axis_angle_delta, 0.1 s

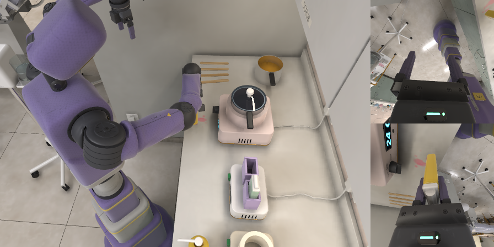R 423 -12 129, 0 0 -100, -97 26 0, 24. L 358 282 355, 0 0 -100, 0 -100 0, 68. Camera -29 -554 946, 37 48 -80, 76 -64 -4

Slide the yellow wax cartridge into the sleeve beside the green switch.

right position: -0.2 -1.8 4.6; rotation: -0.03 0.02 -1.00 2.5; gripper: 0.0
left position: 0.0 0.0 0.0; rotation: 0.98 0.20 0.02 0.1
